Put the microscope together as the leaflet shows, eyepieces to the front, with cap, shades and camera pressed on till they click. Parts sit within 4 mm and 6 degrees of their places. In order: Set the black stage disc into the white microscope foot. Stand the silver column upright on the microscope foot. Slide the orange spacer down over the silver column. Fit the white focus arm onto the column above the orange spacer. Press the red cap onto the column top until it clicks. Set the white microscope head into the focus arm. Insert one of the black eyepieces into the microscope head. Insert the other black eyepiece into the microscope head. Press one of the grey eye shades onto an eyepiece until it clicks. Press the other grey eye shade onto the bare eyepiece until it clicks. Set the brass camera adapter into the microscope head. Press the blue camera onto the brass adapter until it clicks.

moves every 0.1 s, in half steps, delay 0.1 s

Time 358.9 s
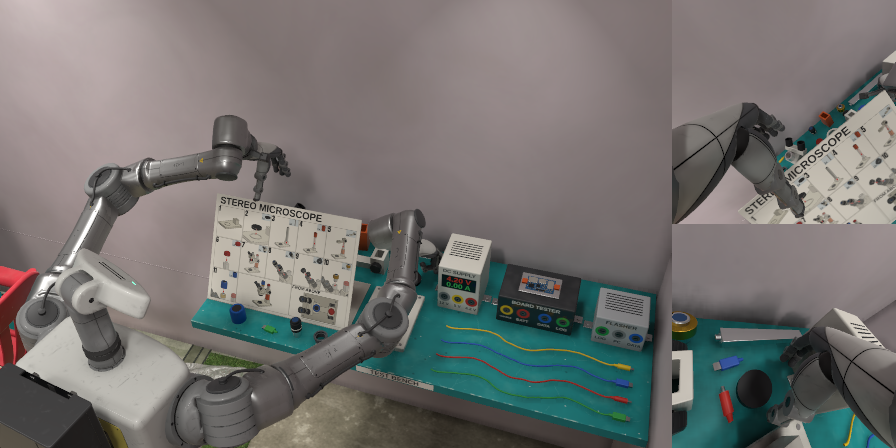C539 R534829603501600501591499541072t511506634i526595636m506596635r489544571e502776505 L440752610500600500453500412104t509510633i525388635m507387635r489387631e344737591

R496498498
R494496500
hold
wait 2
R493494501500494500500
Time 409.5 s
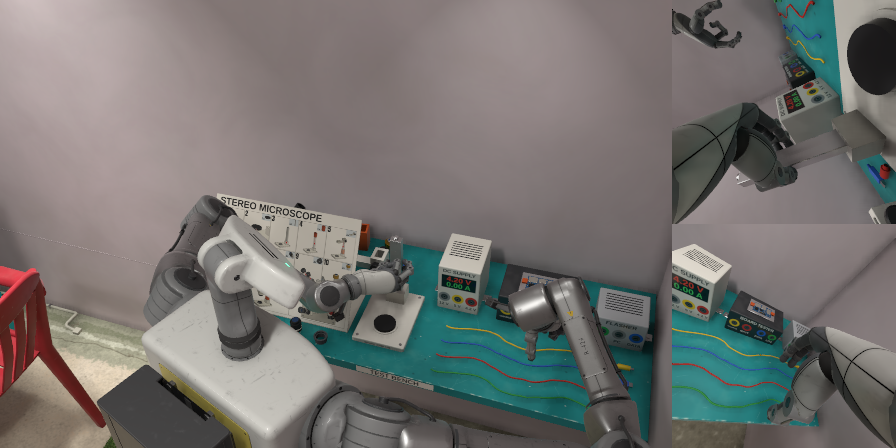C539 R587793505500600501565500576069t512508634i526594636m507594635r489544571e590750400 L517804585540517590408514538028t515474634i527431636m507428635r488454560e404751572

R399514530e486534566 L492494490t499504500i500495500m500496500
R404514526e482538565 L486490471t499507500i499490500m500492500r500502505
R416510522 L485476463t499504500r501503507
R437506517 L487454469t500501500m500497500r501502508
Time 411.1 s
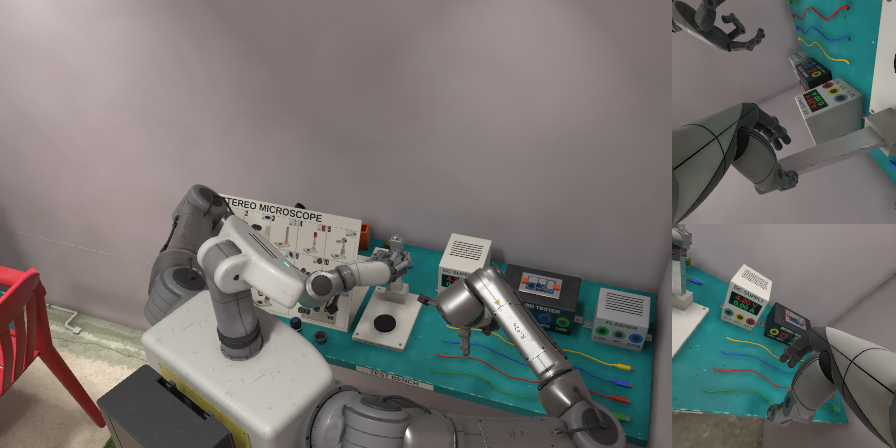C539 R556798514500600500565500576069t512508634i526594636m507594635r489544571e585759420 L514790578540517590408514538042t514478634i526420636m507421635r489457571e400744573

hold
hold
R498494499e499496502 L498492499e503494499
R499482497e499484502 L499480497e503484499
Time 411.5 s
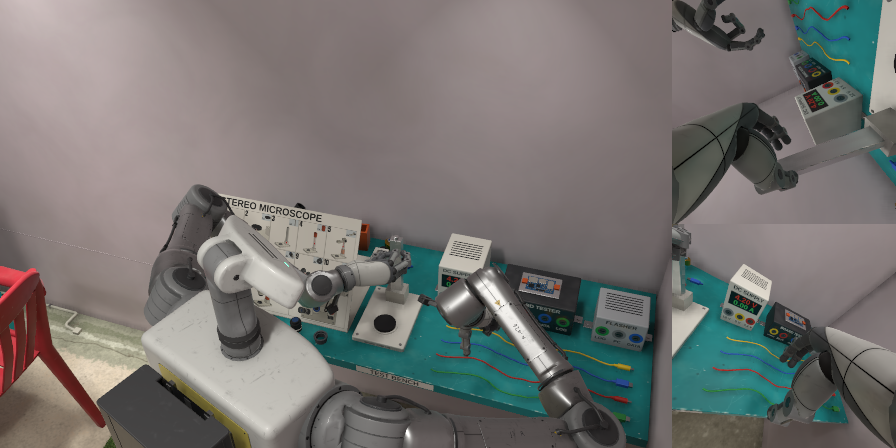C539 R557798514500600500565500576069t512508634i526594636m507594635r489544571e585759420 L514790578540517590408514538042t514478634i526420636m507421635r489457571e400744573

R499468497e499472502 L499468497e503470499
R499458497e499462502 L498456496e503460499
R498448499e501452503 L498446499e500452500
R498446499e502450504 L498446499e502452501
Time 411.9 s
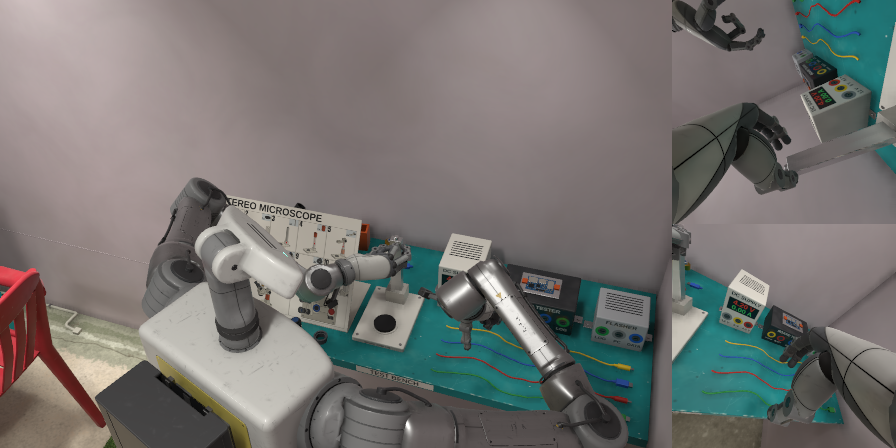C539 R557791514500600500565500576069t512508634i526594636m507594635r489544571e585753420 L514784578540517590409514538042t514478634i526420636m507421635r489457571e400738573

R498452499e501456503 L498452499e502458501
R499458497e499462502 L498458499e503462499
R499458497e499462502 L499458497e503462499
R499458497e499460502 L499458497e503462499
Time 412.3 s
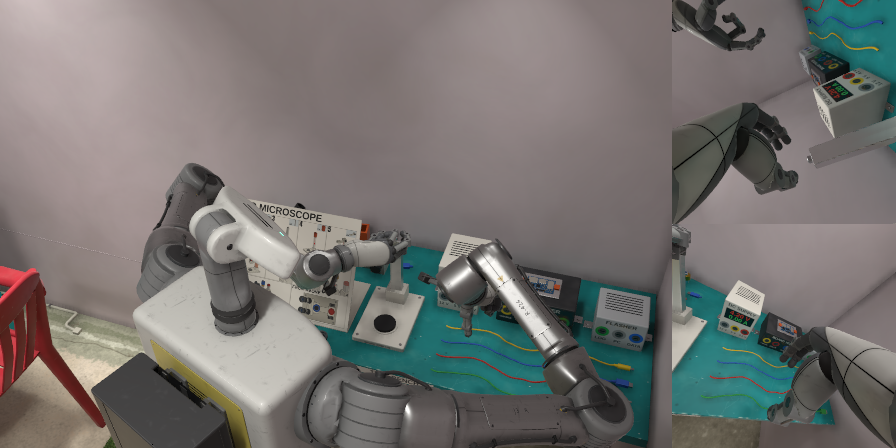C539 R557781514500600500565500576069t512508634i526594636m507594635r489544571e585743420 L514773578540517590408514538042t514478634i526420636m507421635r489457571e399728573

R498456499e499458502 L499456497e503460499
R498456499e499458502 L499456497e504458501
R498456499e499458502 L498456499e504458501
R499456497e499458502 L498456499e503458499
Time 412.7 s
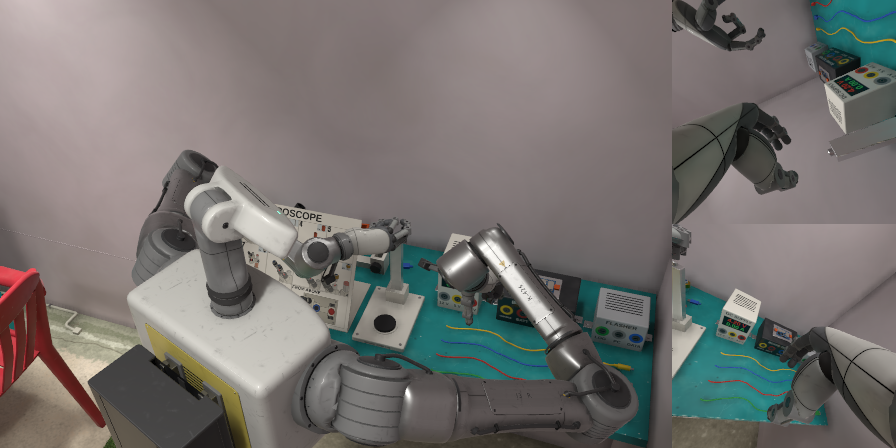C539 R557772514500600500565500576069t512508634i526594636m507594635r489544571e585734420 L514764578540517590408514538042t514478634i526420636m507421635r489457571e399719573

R499458497e499460502 L499458497e504460501
R499468497e497468501 L499468497e506466499
R499480497e497480501 L498480499e506478499
Re497492501
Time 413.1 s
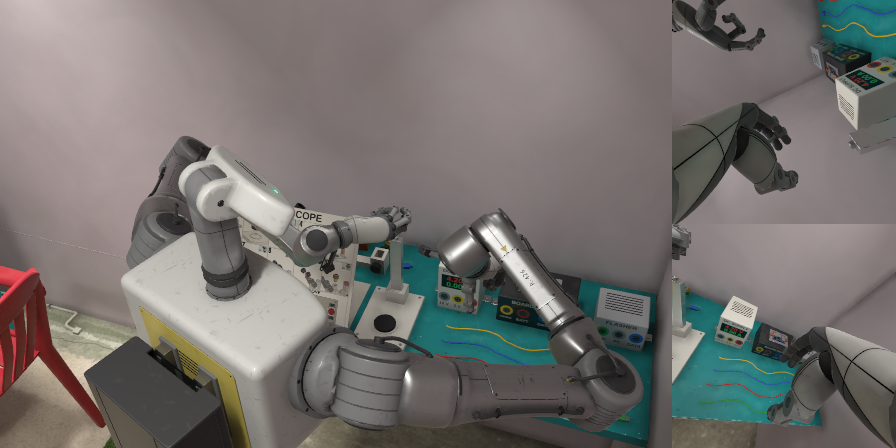C539 R557763514500600500565500576069t512508634i526594636m507594635r489544571e585725420 L514756578540517590409514538042t514478634i526420636m507421635r489457571e400710573

L499498497
R498498499
hold
hold
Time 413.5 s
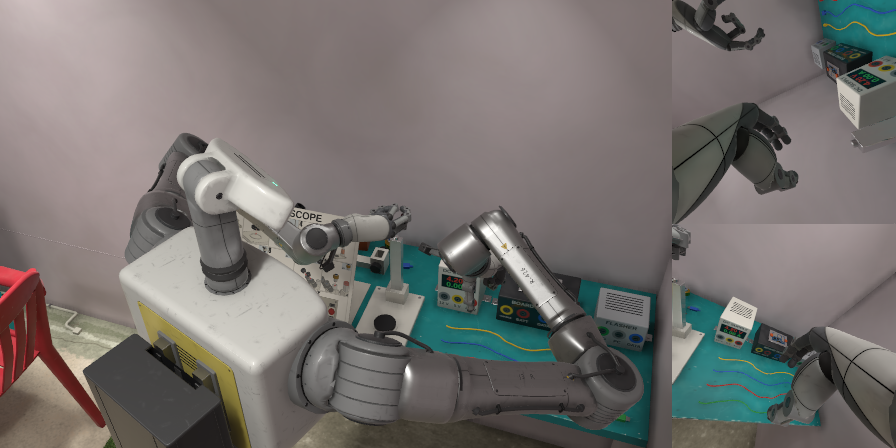C539 R557763514500600500565500576069t512508634i526594636m507594635r489544571e585724420 L514756578540517590408514538042t514478634i526420636m507421635r489457571e400709573

B501501498
B503502490
B507505478
B511508465
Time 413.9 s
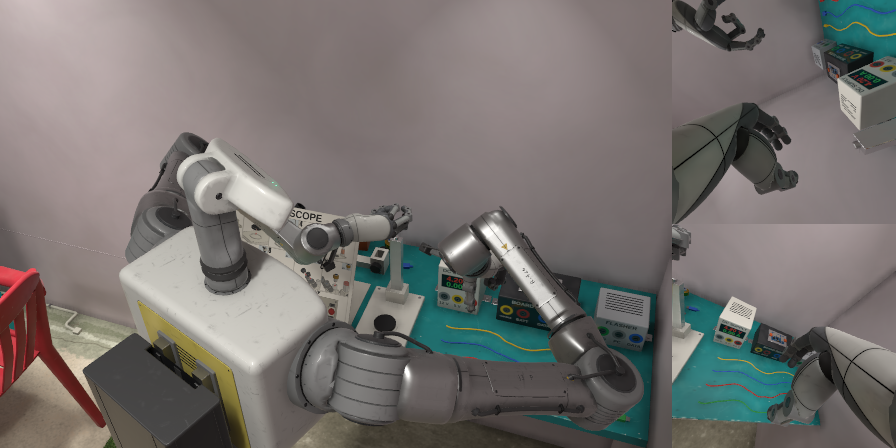C539 R557762513500600500566500575069t512508634i526594636m507594635r489544571e585724419 L515755578541517590409514539042t514478634i526420636m507421635r489457571e402709574

B515511454
B518513445
B520514437
B522515430
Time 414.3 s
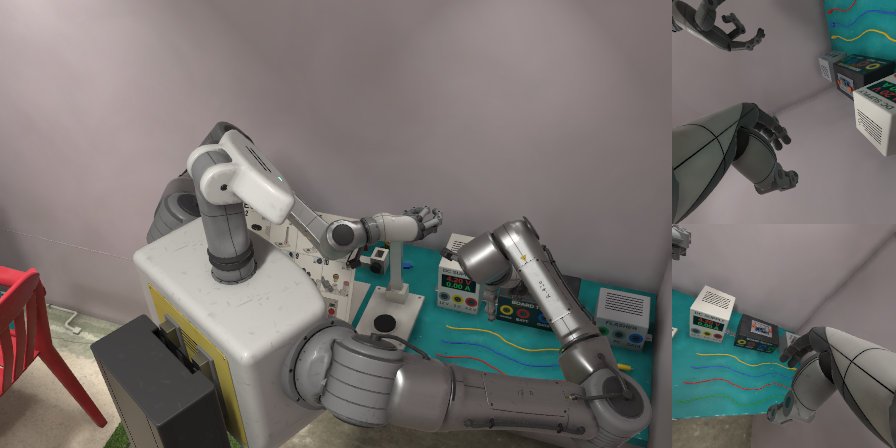C539 R569763504500600500575500566069t512508634i526594636m507594635r489544571e584724407 L536755574552517584415514551042t514478634i526420636m507421635r489457571e423709585

B524516426
B525517423
B525517423
B524517426
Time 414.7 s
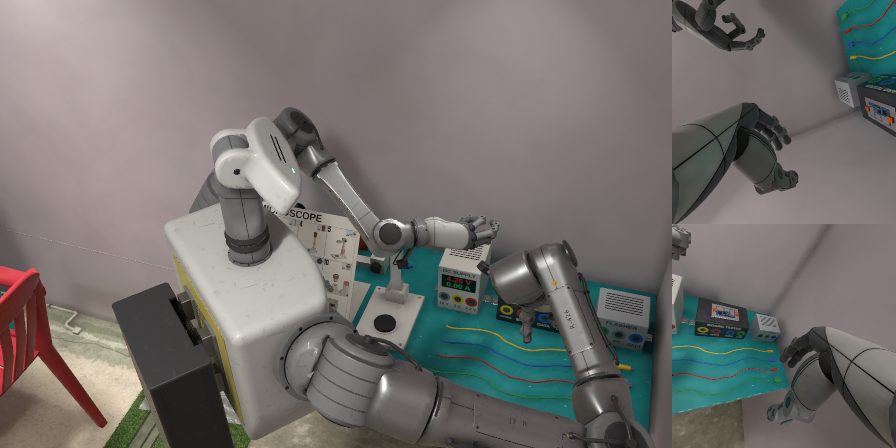C539 R586763486500600500588500547069t512508634i526594636m507594635r489544571e579724387 L569755560570517570428514568042t514478634i526420636m507421635r489457571e461709597

R496498497 B523516431
B521514437
B518512444
B514510454
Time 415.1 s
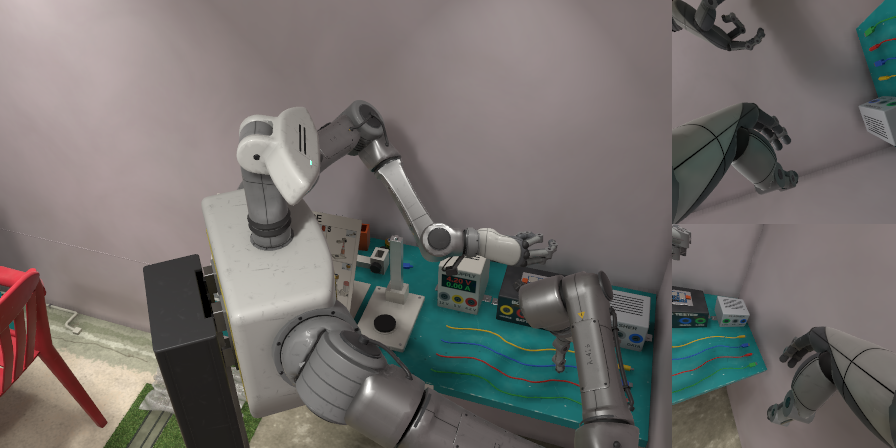C539 R598763465500600500596500528069t512508634i526594636m507594635r489544571e570724370 L597755542583517554444514582042t514478634i526420636m507421635r489457571e499709600

B511508465
B507506477
B503503489
hold
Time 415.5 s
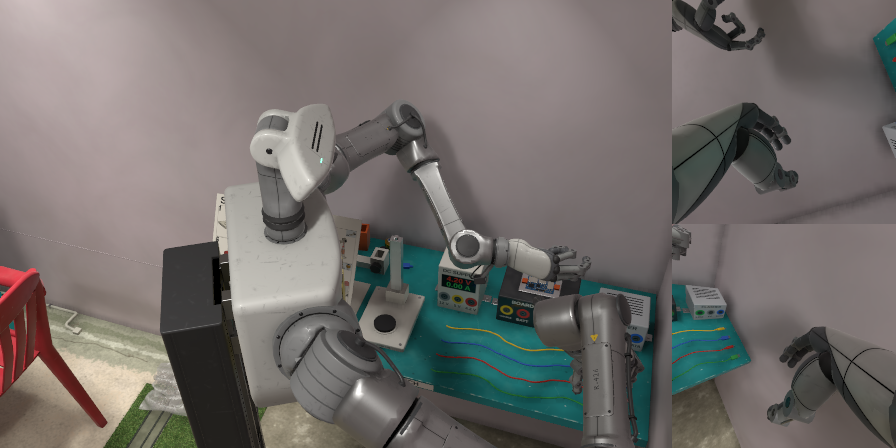C539 R602763453500600500599500517069t512508634i526594636m507594635r489544571e564724362 L609755530588517544453514587042t514478634i526420636m507421635r489457571e518709599

hold
hold
hold
hold
